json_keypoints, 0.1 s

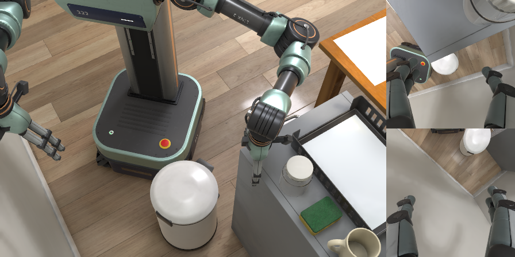R 614 14 1040, 0 0 -100, 0 100 0, 126, tips 0 -75 146, 12 74 147, -12 74 147. L 407 493 791, -9 -7 -99, 96 26 -10, 116, tips 0 67 146, 12 -66 147, -12 -65 147. Camera 972 512 1890, -49 -16 -86, -25 97 -4
{"right": {"points": [614.4, 13.8, 1160.1, 614.1, -59.5, 1040.2, 614.0, 86.6, 1039.9], "thumb": [0.0, -74.9, 145.6], "index": [11.5, 73.6, 146.7], "middle": [-11.5, 73.6, 146.7]}, "left": {"points": [417.3, 501.3, 909.9, 471.9, 510.4, 783.7, 341.7, 474.9, 797.8], "thumb": [0.0, 67.0, 145.5], "index": [11.5, -66.2, 146.8], "middle": [-11.5, -65.3, 146.9]}}

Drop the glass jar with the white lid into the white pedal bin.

{"right": {"points": [614.2, 13.5, 1160.0, 614.1, -59.7, 1040.1, 614.0, 86.4, 1039.9]}, "left": {"points": [428.3, 538.6, 943.0, 489.8, 550.1, 820.2, 360.8, 509.1, 826.5], "thumb": [0.0, 67.2, 145.4], "index": [11.5, -65.6, 146.7], "middle": [-11.5, -65.6, 146.8]}}
